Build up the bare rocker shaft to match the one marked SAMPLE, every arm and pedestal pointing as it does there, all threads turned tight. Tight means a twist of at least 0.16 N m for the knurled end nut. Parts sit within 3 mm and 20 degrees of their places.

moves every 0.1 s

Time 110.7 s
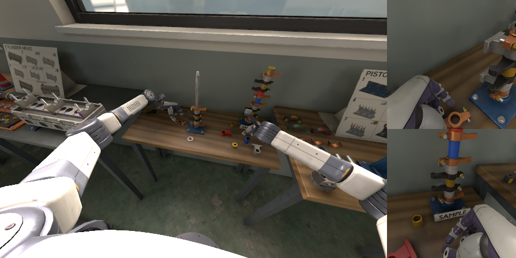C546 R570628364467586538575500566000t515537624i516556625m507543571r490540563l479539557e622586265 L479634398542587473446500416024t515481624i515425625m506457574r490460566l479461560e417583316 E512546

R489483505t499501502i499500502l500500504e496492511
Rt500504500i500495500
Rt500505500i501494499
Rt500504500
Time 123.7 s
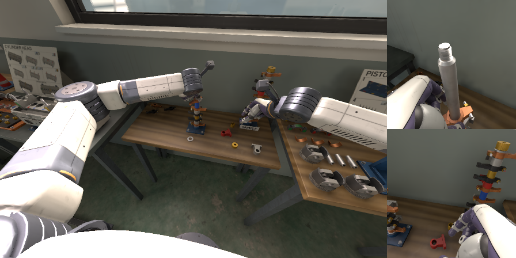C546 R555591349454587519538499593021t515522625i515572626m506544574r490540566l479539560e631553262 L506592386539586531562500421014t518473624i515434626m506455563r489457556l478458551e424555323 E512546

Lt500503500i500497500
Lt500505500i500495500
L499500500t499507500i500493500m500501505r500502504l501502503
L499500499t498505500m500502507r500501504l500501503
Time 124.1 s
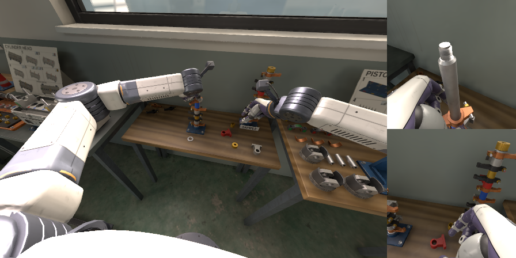C546 R555591349454587519538499593021t515522625i515572626m506544574r490540566l479539560e631553262 L506592386539587531562500421023t517479624i516427626m506456566r490459558l478459553e424556323 E512546

L496499495i500498500m500502508r500502507l500501504
L493499489m500500506
L493499485t499500500r500500503
L496500484m500500502r500500502l501500502
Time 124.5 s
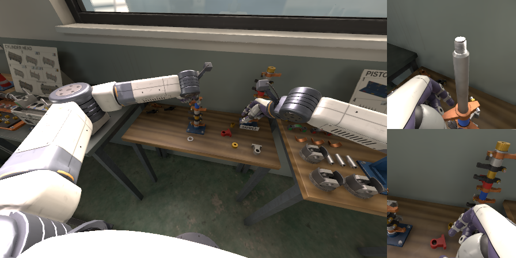C546 R555591349454587519538499593021t515522625i515572626m506544574r490540566l479539560e632553262 L504592382540586531562500421025t515481624i516426626m506456573r490460564l478460556e421556323 E512546

L502500484r500500502
L506500485m500500501
L510500486r500500501l500500501
L513500489e511496504
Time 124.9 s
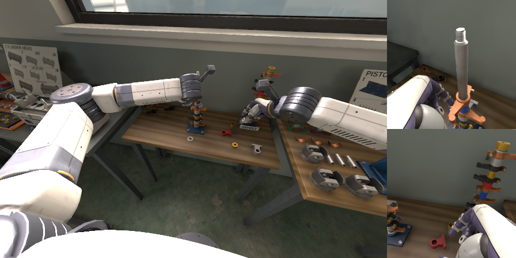C546 R555591349454587519538499593021t515522625i515572626m506544574r490540566l479539560e631553262 L506592375540586531562500421025t515481624i516426626m506456574r490460565l478460558e422556323 E512546

L516500493i499500500
L517500498l501501501
L517500503
L514500505
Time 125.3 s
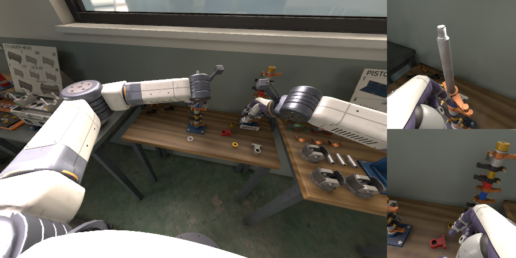C546 R555590349454587520538499593021t515522625i515572626m506544574r490540566l479539560e631552262 L513592375539587531562500421025t515481624i515425626m506456574r490460566l479461559e428555324 E512546

L509500504l500500501
hold
hold
Li501500500
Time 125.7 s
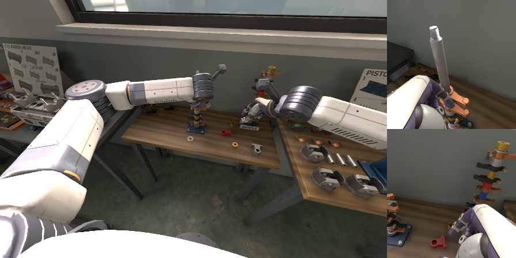C546 R555590349454587520538499593021t515522625i515572626m506544574r490540566l479539560e631552262 L515592376539587531562500421025t515481624i515425626m506456574r490460566l478461560e430555325 E512546

hold
hold
R500501501 L499498500
R499508505500505500500t500488500i500512500 L497491499
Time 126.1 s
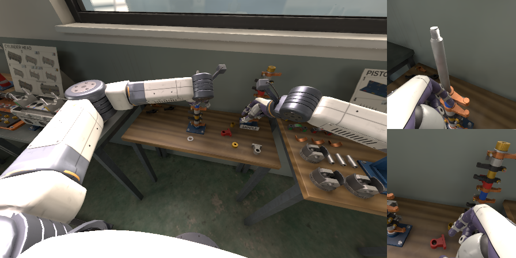C546 R555591350454587520539499592022t515521625i515572626m506544574r490540566l479539560e631552262 L514591376539587531562500421025t515481624i516426626m506456574r490460566l478461560e430555325 E512546

R498517510500510500500t500484500i500516500 L493484496i499500500
R497528516499517500500 L483481489
R496536520500523500500 L474482483e473489492
R494541523500526500500e472520533 L466486487500499500500e468491489
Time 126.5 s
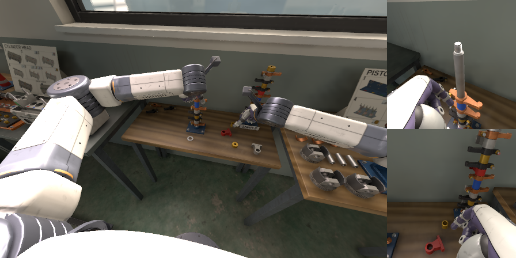C546 R554603357461587531561500579045t515506625i515587626m506544574r490540566l479539560e626558270 L506583371539586531562500421025t515481624i515425626m506456574r490460566l478461560e423551323 E512546

R492542524500527500500e466520535 L463494497499498500500e470497488
R490541524500527500500e460522536 L460507511499497500500e469504488
R489542523500527499500e456526534 L457520523499496501500e470510488
R489536521500526499500e454525530 L455526530500495500500e473512486
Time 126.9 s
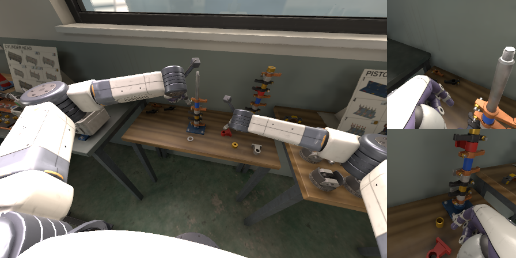C546 R551621367475587543587500550045t515506625i515587626m506544574r490540566l479539560e610568284 L489588376537587532566500425025t515481624i515425626m506456574r490460566l478461560e410553318 E512546

R489533519500525500500e454523525 L454528533500494500500e475512487
R492525514501522500500e460518519 L454529533500494500500e479512487
R495518509501518499500e467513514 L455529533501494500500e483512489
R498515506500513499500 L455530534501494500500e486512490
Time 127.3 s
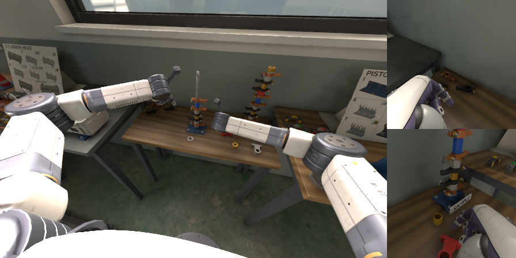C546 R548630373489586549597500522045t515506625i515587626m506544574r490540566l479539560e594576293 L470600391535587536572500431025t515481624i515425626m506456574r490460566l478461560e401558313 E512546

R500515503500509500500 L456530534500494500500e491511493
R501510501 L456530534500493500500e494509495
L459529533501494500500
L460528532501494500500
